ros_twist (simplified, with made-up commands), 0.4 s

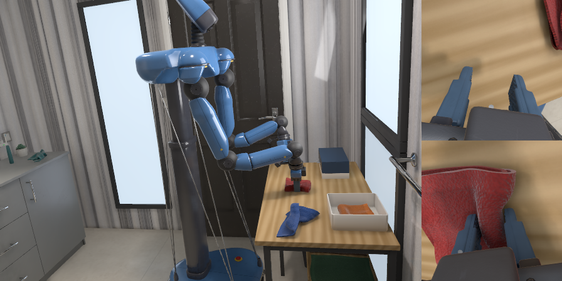R 471 4 23, -1 27 -96, 5 -96 -27, 31. L 405 221 83, 15 -23 -96, -38 -91 16, 46. Base. Camera 639 -1604 712, -34 91 -25, 94 32 -11

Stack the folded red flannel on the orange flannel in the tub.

right_twist: {linear: {x: 0.000, y: 0.013, z: 0.004}, angular: {x: 0.05, y: 0.00, z: 0.00}}
right_gripper: {position: 0.020}
left_twist: {linear: {x: 0.000, y: 0.000, z: 0.000}, angular: {x: 0.00, y: 0.00, z: 0.00}}
left_gripper: {position: 0.046}
cmd_vel: {linear: {x: 0.000, y: 0.000}, angular: {z: 0.000}}
